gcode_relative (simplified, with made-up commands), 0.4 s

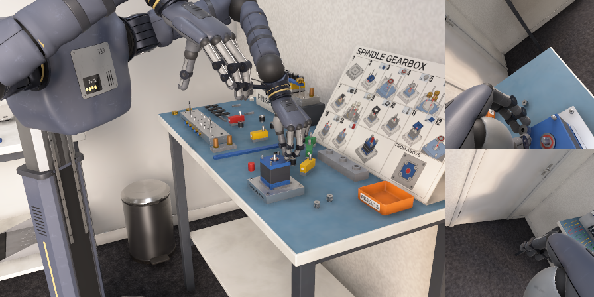R 560 -183 383, 0 0 -100, 100 0 0, 96, tips 15 -12 123, 21 106 124, 4 106 125, -13 107 122, -28 104 102. L 532 200 110, -1 -1 -100, -83 56 1, 7, tips 14 -36 124, 24 -58 125, 5 -57 124, -10 -42 56, -22 -42 51. Base. Camera 939 -806 575, -47 80 -38, 87 49 -5

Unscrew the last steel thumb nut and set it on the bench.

T2 G91 G1 X1.2 Y-0.3 Z0.6 A0.3 B-0.1 C33.0 S0.0
